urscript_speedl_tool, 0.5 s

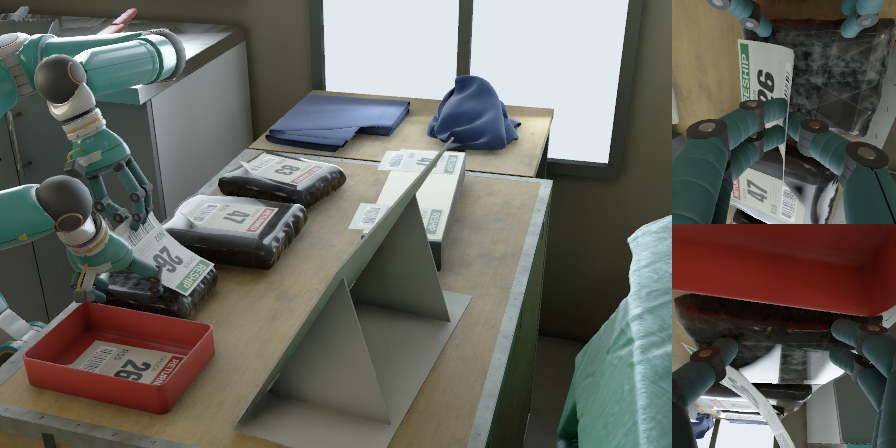R -332 654 1096, 12 85 51, -99 6 13, 70, tips 0 -44 145, 12 43 146, -12 43 146. L -327 574 1171, 36 93 -11, -89 37 27, 0, tips 0 8 146, 12 -4 146, -12 -4 146. Base. Camera 713, -1 45 89, 100 3 0

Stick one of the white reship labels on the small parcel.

speedl(in_tool([0.000, 0.000, 0.000, 0.00, 0.00, 0.00]), a=5) # right
rq_move(108) # right
set_thumb([0.000, 0.000, 0.000]) # right
set_index([0.000, 0.000, 0.000]) # right
set_middle([0.000, 0.000, 0.000]) # right
speedl(in_tool([0.000, 0.064, 0.063, -0.69, 0.00, 0.00]), a=5) # left
rq_move(255) # left
set_thumb([0.000, 0.000, 0.000]) # left
set_index([0.000, 0.000, 0.000]) # left
set_middle([0.000, 0.000, 0.000]) # left
set_base([0.000, 0.000, 0.000])
